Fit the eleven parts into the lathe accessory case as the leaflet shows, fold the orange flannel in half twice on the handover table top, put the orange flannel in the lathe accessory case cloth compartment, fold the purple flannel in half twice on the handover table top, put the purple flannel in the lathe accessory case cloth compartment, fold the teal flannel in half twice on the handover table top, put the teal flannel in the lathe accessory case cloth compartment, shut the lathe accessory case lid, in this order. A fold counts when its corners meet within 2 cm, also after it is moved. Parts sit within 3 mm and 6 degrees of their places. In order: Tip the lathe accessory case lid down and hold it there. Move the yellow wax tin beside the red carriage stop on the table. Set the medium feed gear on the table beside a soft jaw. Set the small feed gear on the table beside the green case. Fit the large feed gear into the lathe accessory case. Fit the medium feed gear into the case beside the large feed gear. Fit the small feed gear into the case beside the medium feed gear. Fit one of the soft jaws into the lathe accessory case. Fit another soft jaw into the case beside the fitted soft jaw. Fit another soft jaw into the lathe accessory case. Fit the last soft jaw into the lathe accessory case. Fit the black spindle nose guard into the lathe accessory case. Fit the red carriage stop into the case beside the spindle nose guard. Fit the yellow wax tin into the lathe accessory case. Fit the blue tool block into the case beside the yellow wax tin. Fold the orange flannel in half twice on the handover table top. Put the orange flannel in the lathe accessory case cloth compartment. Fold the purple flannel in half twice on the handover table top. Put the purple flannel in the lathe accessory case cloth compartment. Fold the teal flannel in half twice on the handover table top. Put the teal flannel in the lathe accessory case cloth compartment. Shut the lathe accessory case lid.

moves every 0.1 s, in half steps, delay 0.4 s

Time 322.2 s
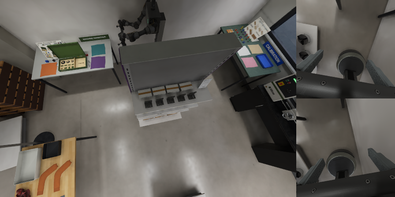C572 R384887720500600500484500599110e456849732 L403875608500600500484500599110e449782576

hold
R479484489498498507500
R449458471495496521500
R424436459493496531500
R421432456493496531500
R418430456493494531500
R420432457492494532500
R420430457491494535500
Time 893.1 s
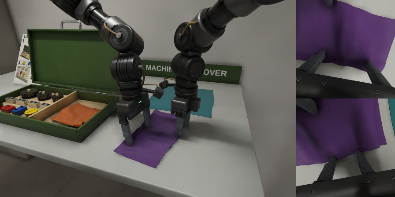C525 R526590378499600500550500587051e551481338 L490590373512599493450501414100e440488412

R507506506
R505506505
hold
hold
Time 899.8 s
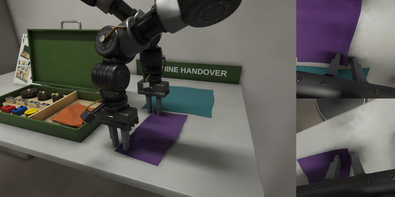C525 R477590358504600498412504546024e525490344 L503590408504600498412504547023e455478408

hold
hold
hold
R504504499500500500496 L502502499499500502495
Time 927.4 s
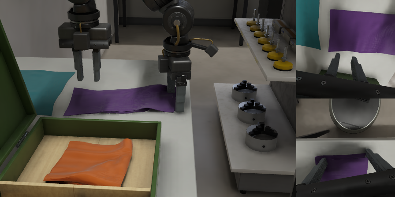C526 R516606462500600501515501401099e503507515 L463585449500600500600500492029e452487397

R496480502500502500494
R490484508499512497500
R487488513498524496489
R481494519496532495500
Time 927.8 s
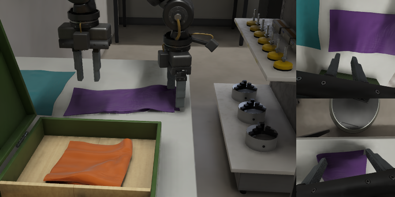C526 R516602462500600501515501401099e502505515 L463585449500600500600500492029e452487397

R477496521494536494492
R476498523494536494500
R476496523496536495493
R476498523496536495500
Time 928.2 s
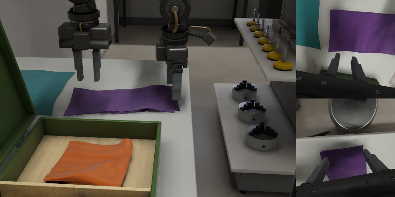C526 R514599464501600500507500400085e501503518 L463585449500600500600500492029e452487397

R475498522496536495492 L503500499500500500503
R476498520494536494500 L511506502500498500500
R477496521494536494493 L518514504500496500500
R476498523496536495500 L524518503500494500500
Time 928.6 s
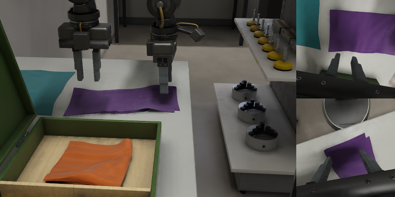C526 R509598468504600496481497402070e503502527 L463585449500600500600500492029e452487397

R476498520496536495492 L524518503500494500503
R473498516496536495500e507494526 L524516503500494500500
R473498514494538494495 L524516503500494500500
R472498511496536495500 L524516503500494500500
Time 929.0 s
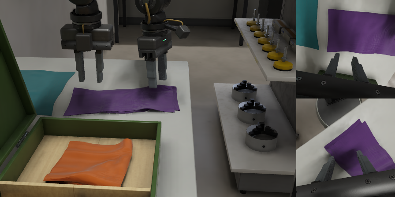C526 R504597473507599491456495410055e506502534 L465586450500600500600500493032e453488398

R473498509496536495500 L526518504500494500504
R471498505496536495500 L526516504500494500500
R471500501494536494500 L526516504500494500500
R471500498494534494500 L523516505
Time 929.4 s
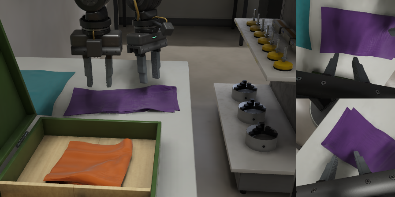C526 R499597476507599486435494425042e508501539 L470590450500600500600500498035e454492399

R469500497495534497500 L524518503500496500503
R468500494495534497500 L524518503500494500500
R469502493496536495500 L521516504500494500500
R470502491496534495500 L515508502
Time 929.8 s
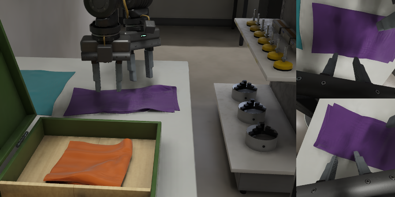C526 R493597478507598481417495444042e509502542 L475593451500600500600500502039e457495401

R469500490496534495500
R466500490496534495500 L500500500
R469502490496534495500
R481502493497522498500
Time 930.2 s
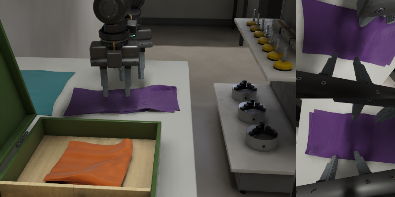C526 R487597477505597476406497466042e511504541 L480597452500600500600500506042e459499402

R494500499
hold
hold
R517500499500500500497 L526502500500500500493
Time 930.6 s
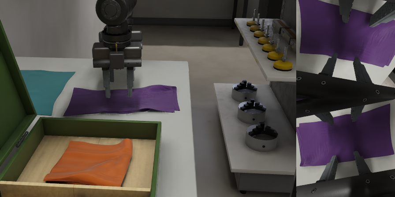C526 R480597475502596472400500490042e511506539 L480597452500600500600500506042e459500402

R536502499500500500496 L550504499500500500486e510512514
R548502499 L567506499
R549502500500502500500e518506521 L566504501502502501480
R548504499 L564506500
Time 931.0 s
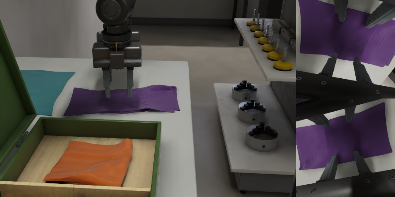C526 R479597474501596471400500494042e511506539 L480597452500600500600500506042e459500402

R546504498500502500496 L561506500500500500493
R544504497 L562506499
R546504498 L562504499500502500495
R547504501 L562506499
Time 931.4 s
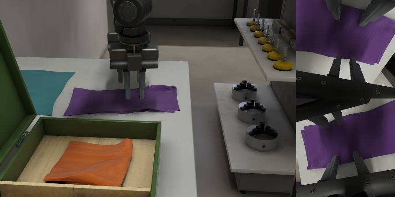C526 R487598474501596471400500494038e515508543 L492598452500600500600500506021e462503405

R546502498500500500496 L563506502500502500492
R543504499 L558506501e529518530
R539506498 L552508500
R524510499 L536512499
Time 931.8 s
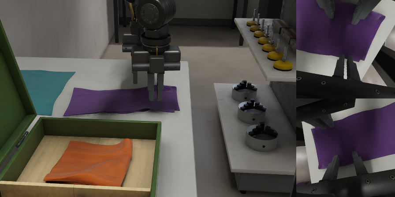C526 R496598474501596472400499495034e519510547 L504599452500600500600500505008e467508409

R514514500 L520516498
R506518499501502498500 L507516500
R500518500 L502516501
R498516499500500500500 L500514500
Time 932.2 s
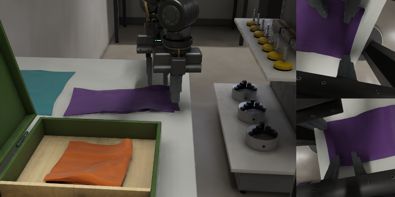C526 R505599474501596472400499495030e523513549 L516601452500600500600500504000e472512414

R500512500 L500512500
R500508500 L500508500
R502508501 L498506499
L498504499
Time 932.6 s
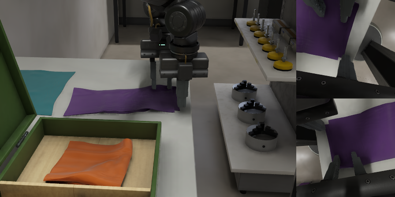C526 R507603474501596472400500496030e525515549 L519604452500600500600500504000e475514414

R500502500
R498500503
R499502506500498500500
R500500507
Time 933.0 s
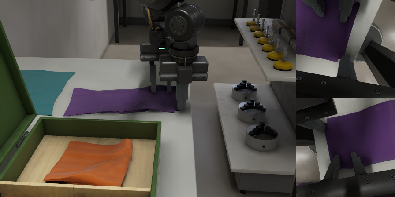C526 R507605474501596472400500496030e526516548 L519606452500600500600500504000e475515414

R500500507500496500500
R500500507
R500500507
R500500507500498500500
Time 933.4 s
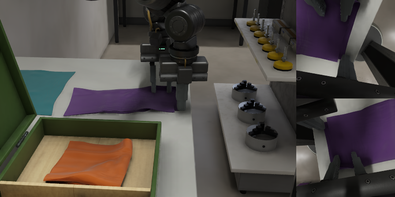C526 R507605474501596472400500495030e526516549 L519606452500600501600500504000e475515414

R500500507500496500500
R500502507
R500502507500498500500
R500500504500498500500
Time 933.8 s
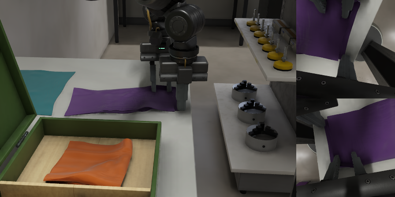C526 R507605476502596472400500494030e526515550 L519606452500600501600500504000e475515414

hold
hold
hold
R501500503
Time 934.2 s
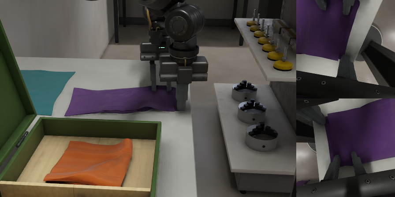C526 R507605477502596472400500492030e526515551 L519606452500600501600500504000e475515414

R501500506500498500500
R500500507
R499502506500498500500
R499502506
R501500506500498500500
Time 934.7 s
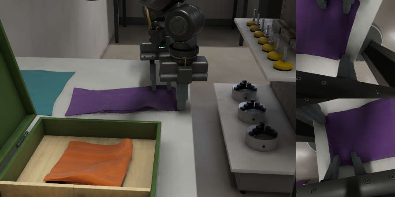C526 R507605478502596472400500491030e526514551 L519606452500600501600500504000e475515414

hold
R501498503
R499490502
R499484502 L498498499
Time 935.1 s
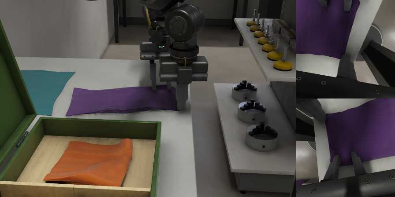C526 R507605479503596471401500490030e527514552 L519606452500600501600500504000e475515414

R498480499 L498490499
R498478499 L498482499
R497478498 L496476500
R494482499500500500503 L490476501500500500510
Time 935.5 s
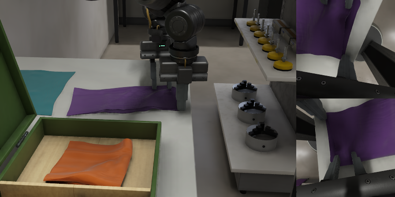C526 R508604479503596471401500489030e527513552 L519606452500600501600500504000e475515414

R482486496e481486493 L476482501500500500509
R468492494500502500504 L460488501498500499514
R458494492 L443492500
R455498493 L439494500500498500513
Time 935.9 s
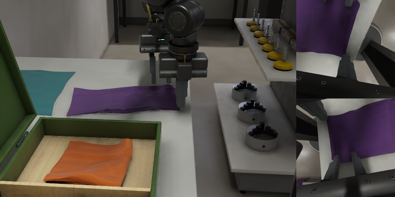C526 R507600479503596472401500489030e526512553 L518603452500600501600500504000e474514414

R451496491500502500500 L436494500e471474479
R455498493500502500504 L439496500500498500507e472474480
R457498494500502500500 L438494501
R455498496500502500500 L438494501500500500507
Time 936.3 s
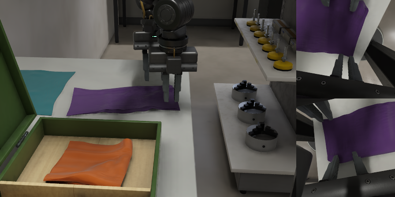C526 R502598479503596471400500490034e522509551 L511600452500600500600500504014e470510412

R453496492 L438494501
R453496492502502501504 L439496500500498500507
R453496492502504501500 L438494501
R457498494 L441494501
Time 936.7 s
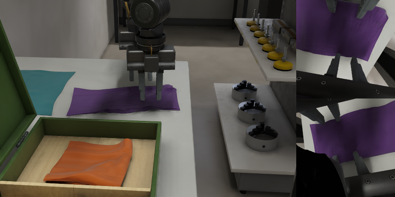C526 R492598477503596471400500491038e517508547 L498599452500600500600500505028e464505408

R474498496 L464496501
R491498499 L486498500
hold
hold
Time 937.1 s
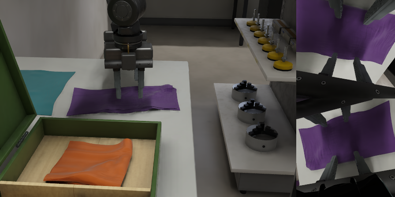C526 R482597475502596472400500493042e512506542 L485598452500600500600500506042e461501404

hold
hold
hold
L498502499
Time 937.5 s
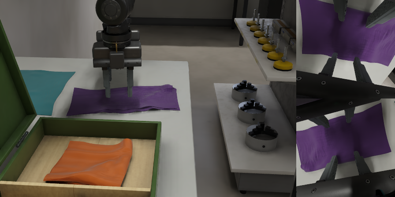C526 R479597475502596472400500494042e511505540 L480597453501600500600499506042e459500403

hold
hold
hold
R500510500 L503508499500498500500
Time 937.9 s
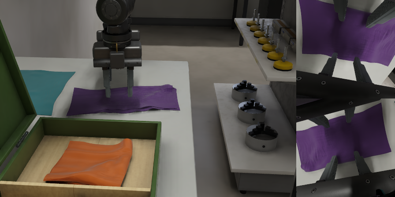C526 R479597475502596472400500494042e511505540 L480597453500600500600500506042e459500403

R500518500500498500500 L506518501
R500522500500496500500 L508522503500496500500
R497520501500496500500 L506520501
R499520502500496500500 L506520501500496500500e507508507
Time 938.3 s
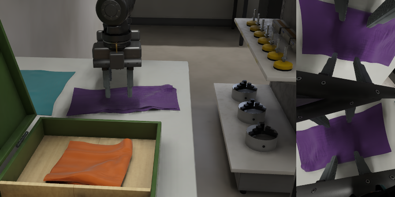C526 R479597475502596472400500494042e511505540 L480597453500600500600500506042e459500403

R500520500500496500500 L506520501
R500516500 L503518502502498501500
R500514500 L502516501
R500512500 L500512500
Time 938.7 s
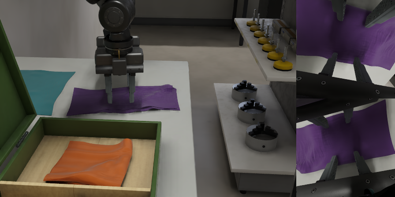C526 R479601475502596472400500491042e511507538 L481602453500600500600500509042e461503403

R501510498 L500508500
R500506500 L500506500
R499504502
R499504502500500500494 L500506500498500499494
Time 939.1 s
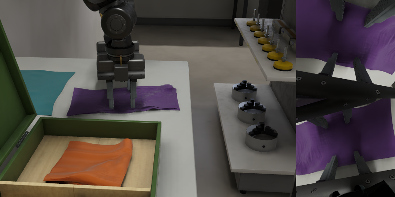C526 R479604475503596472401500490042e511508536 L482605453500600500600500510042e463504404

hold
hold
hold
R500504500500500500497 L500506500502500501497
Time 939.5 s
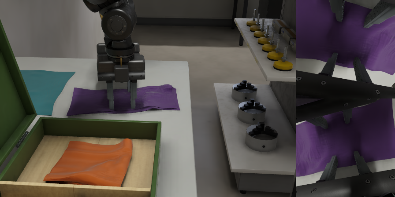C526 R479605475503596472401500490042e511509536 L482606453500600500600500510042e463505404

hold
R499504502500500500495 L501506498500500500495
hold
R499504502500500500496 L498506499500498500495
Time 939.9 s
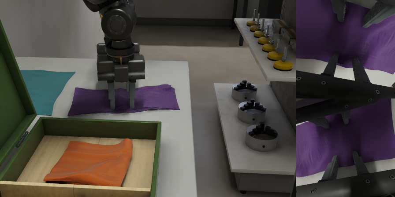C526 R479605475503596472401500490034e511509536 L482606453500600500600500510034e463505404

hold
R499504502500500500495 L498506499500500500496
hold
R499504502500500500496 L498506499500500500495
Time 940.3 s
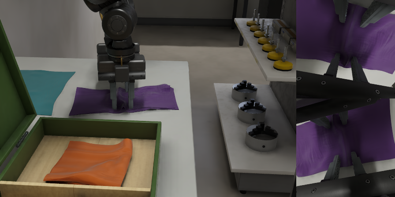C526 R479605475503596472401500490026e511509536 L482606453500600500600500510025e463505404

hold
hold
hold
hold
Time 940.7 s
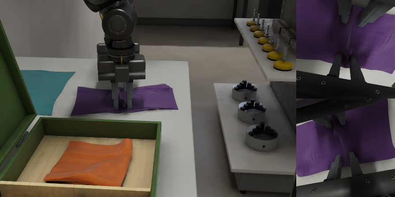C526 R479605475503596472401500490018e512509536 L482606453500600500599500510017e463505404

R499504502500500500506 L499506497500500500506
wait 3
R499504502500500500505 L498506499500500500506
hold
hold
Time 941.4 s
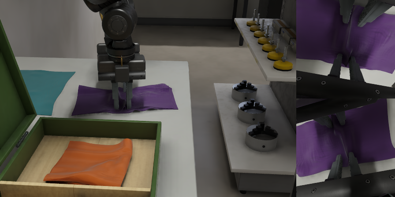C526 R479605475503596472401500489023e512509536 L482606453500600500599500510022e463505404

R502504501
R502504501500500500506 L500506500500500500505
hold
L501506498
hold
